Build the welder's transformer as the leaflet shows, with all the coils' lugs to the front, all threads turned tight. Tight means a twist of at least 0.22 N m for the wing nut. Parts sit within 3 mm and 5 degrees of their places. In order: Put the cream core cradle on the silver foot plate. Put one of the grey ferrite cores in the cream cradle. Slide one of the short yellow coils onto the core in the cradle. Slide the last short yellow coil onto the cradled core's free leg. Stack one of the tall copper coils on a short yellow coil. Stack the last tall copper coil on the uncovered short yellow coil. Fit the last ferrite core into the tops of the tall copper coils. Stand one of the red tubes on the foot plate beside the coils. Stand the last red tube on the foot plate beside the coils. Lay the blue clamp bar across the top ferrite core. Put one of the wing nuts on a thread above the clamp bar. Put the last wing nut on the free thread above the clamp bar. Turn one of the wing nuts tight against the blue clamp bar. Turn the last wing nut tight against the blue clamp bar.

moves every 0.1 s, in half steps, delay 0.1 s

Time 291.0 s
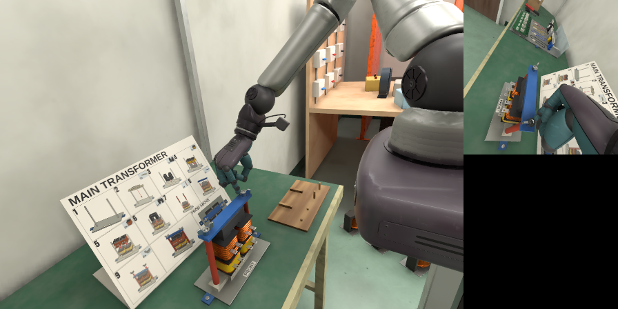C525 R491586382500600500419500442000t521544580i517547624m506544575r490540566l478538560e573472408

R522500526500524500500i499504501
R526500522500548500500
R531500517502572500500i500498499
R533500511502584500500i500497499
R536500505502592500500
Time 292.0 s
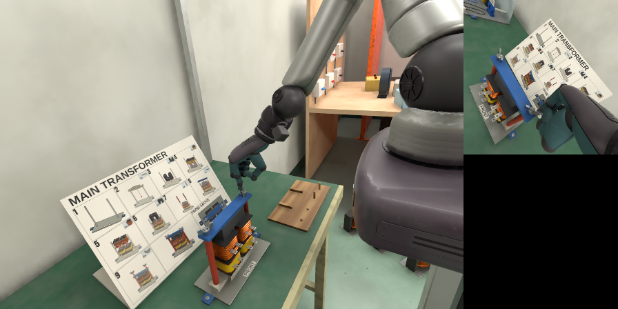C525 R497586386499600499401499516000t521544580i515564628m506544575r490540566l478538560e573461399

Ri503475494
Ri504472493
R518504502500506498500i504468491
Ri505467491
Ri506465490
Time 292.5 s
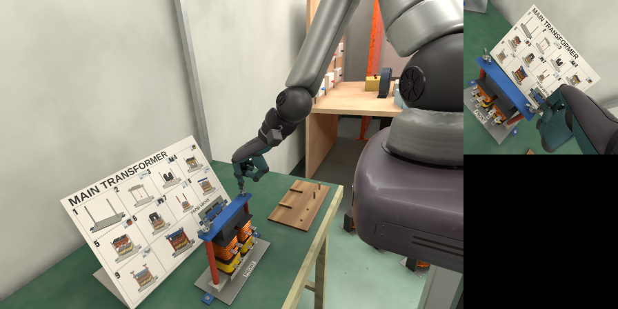C525 R499586385499600500405499532000t521544580i514567628m506544575r490540566l478538560e571459398

Ri507464488
Ri507463487
R512504503i507463486
R502502504i507462485
R487498509
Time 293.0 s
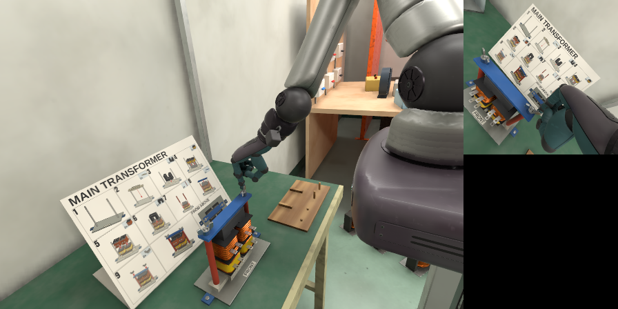C525 R498586385499600501405499533000t521544580i515563628m506544575r490540566l478538560e570460398

R475488512i507463485
R477460512
R485428507i506470485
R494394501i506475486
R496374500i501496498
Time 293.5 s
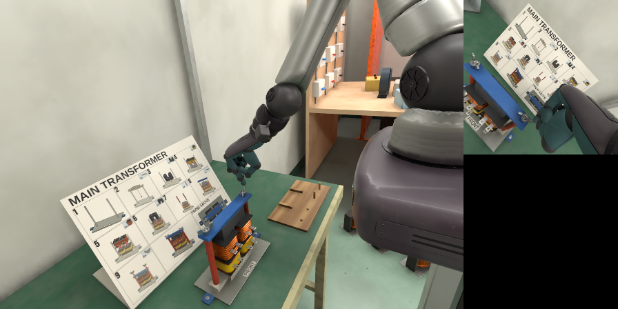C525 R494582388500600500406500534000t521542581i519537620m506544575r490540566l478538560e566455393

R496362500i499506503
R498358500i498508504
R500374498i499506503
R502398496i499507503
R502436498i499505502
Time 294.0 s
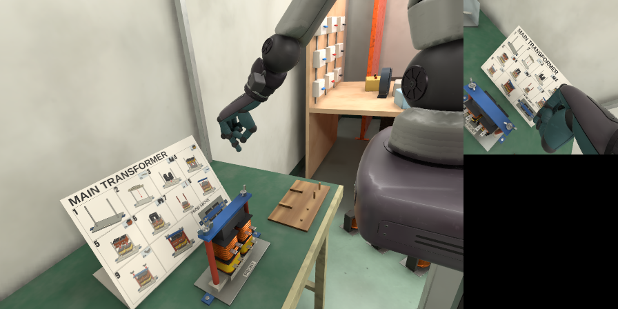C525 R494557388500600500406499534000t521543581i518542622m506544575r490540566l478538560e573437361

hold
Ri499502501
hold
hold
R502498500
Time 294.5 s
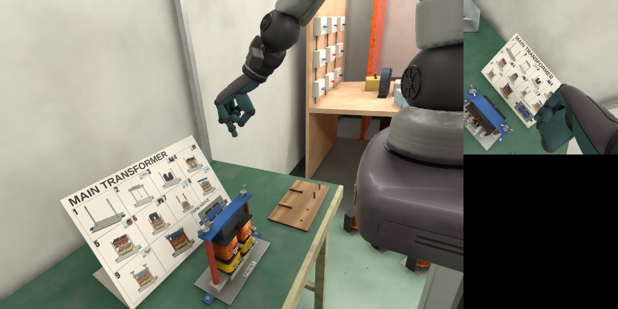C525 R494549387500600500406500533000t521544580i517546624m506544575r490540566l478538560e574434351

hold
Rt500502505i499508502m500500504
Rt498492529i499528505m499502520r500498513l501499505
Rt495468543i500545504m498523542r499507537l500501526
Rt495450536i501552498m498555545r497544554l497525546
Rt496451516i503530497r498561542l493559539
Rt499473502i502513498m500535510r499553518l494560518
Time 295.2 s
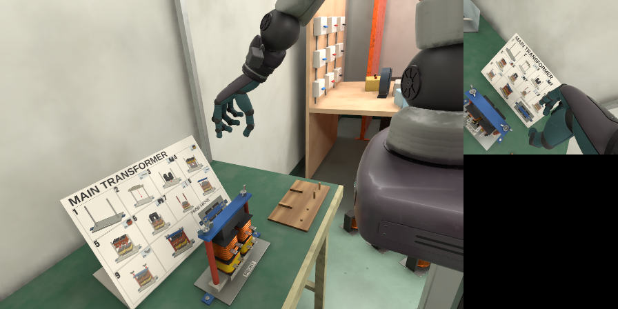C525 R494549387500600500406500533063t516508625i517595627m504577623r488560616l476547598e574434351

Rt499489498i503507498m500516499r500526501l497543497
Rt500496498m500510499r500513498l500515495
Rt500497499r500508499l501505498
Rl501503498
hold
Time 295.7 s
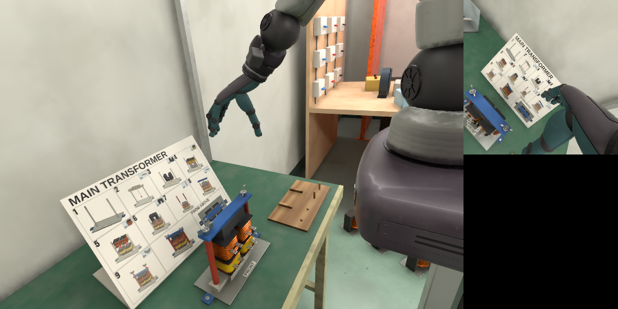C525 R494549387500600500406500533096t515488623i521606624m504606625r488606622l472602603e574434351

hold
Rl499502499
hold
hold
hold
hold
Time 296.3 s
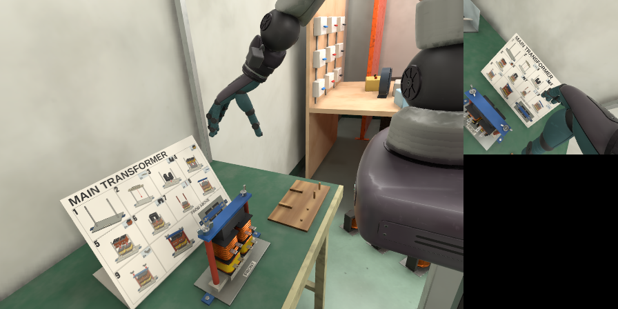C525 R494549387500600500406500533096t515488623i521606624m504606625r488606622l472604602e574434351

hold
hold
hold
hold
hold
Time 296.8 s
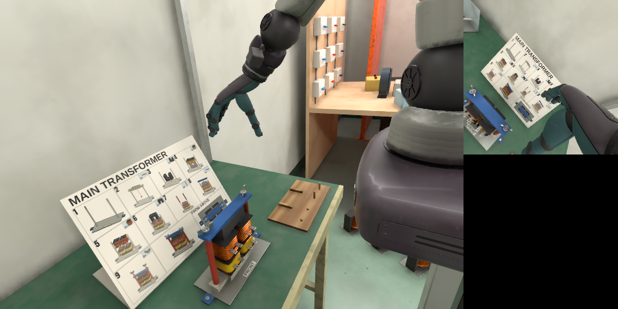C525 R494549387500600500406500534096t515488623i521606624m504606625r488606622l472604602e574434351

hold
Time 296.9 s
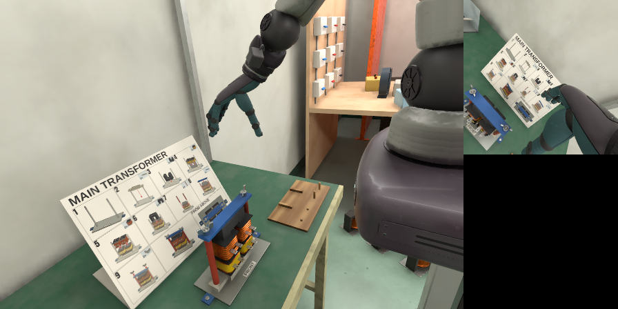C525 R494549387500600500406500533096t515488623i521606624m504606625r488606622l472604602e574434351

hold
hold
hold
hold
hold
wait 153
done
